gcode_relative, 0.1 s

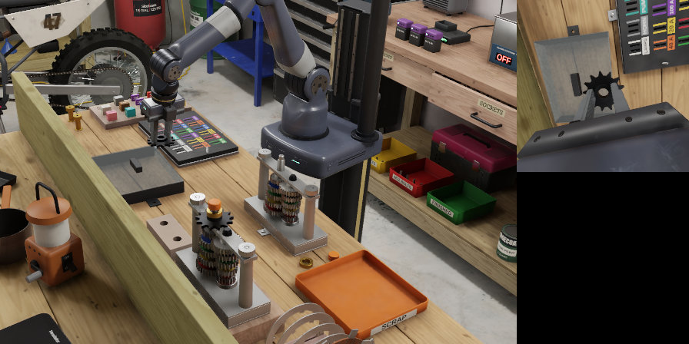R 541 -89 129, -1 -21 -98, -100 5 0, 31. Base. Camera 1464 1341 959, -59 -65 -49, -75 66 3

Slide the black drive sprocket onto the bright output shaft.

G91 G1 X-5.6 Y21.6 Z6.2 A0.0 B0.0 C0.0 S1.3
